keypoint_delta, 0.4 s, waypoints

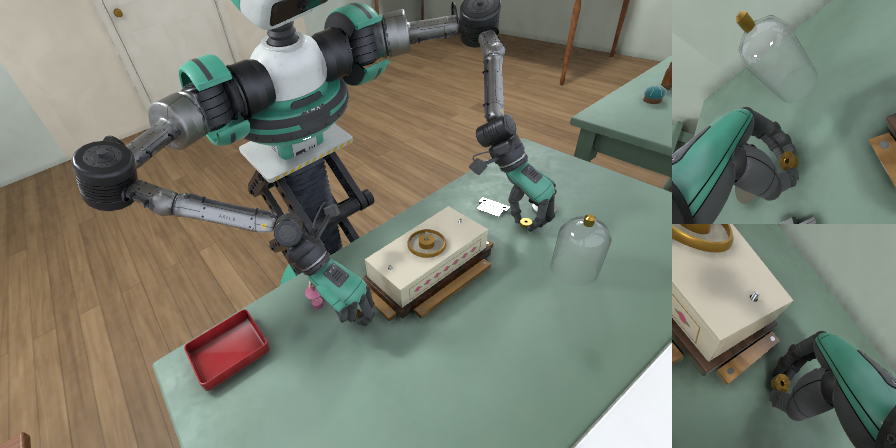R -69 656 497, -1 100 0, 81 1 -58, 16, tips 15 30 124, 23 61 125, 6 62 125, -10 43 56, -22 42 51. L 332 656 700, 0 100 0, -71 0 71, 16, tips 15 -27 124, 24 -59 125, 6 -59 125, -10 -43 56, -22 -42 51. Base. Camera 674, -11 64 76, 99 16 0

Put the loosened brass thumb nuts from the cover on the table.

R500503501512500490487500508t502516495i499492497m500492497r500500500l501499501 L500503500512500489490500510t501489497i498507497m500504498r500500500l501501501 B500500500
